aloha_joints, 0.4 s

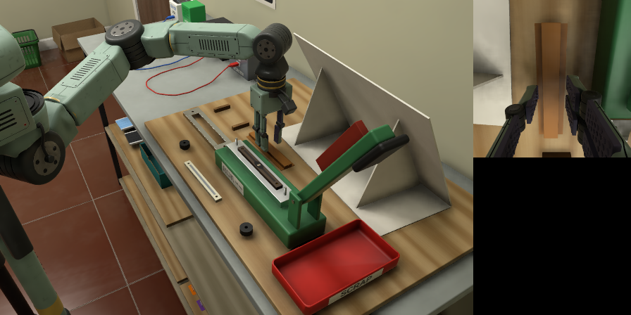R joints -16 104 83 93 76 96 35, 674 -282 54, 0 0 -100, -92 40 0, 34. Torso joints 567. Camera -28 -731 638, 62 49 -61, 60 -80 -3
[-0.277, 1.809, 1.450, 1.628, 1.326, 1.676, 0.606, 0.28, 0.567]

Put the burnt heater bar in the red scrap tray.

[-0.160, 1.907, 1.413, 1.618, 1.246, 1.753, 0.479, 0.23, 0.567]
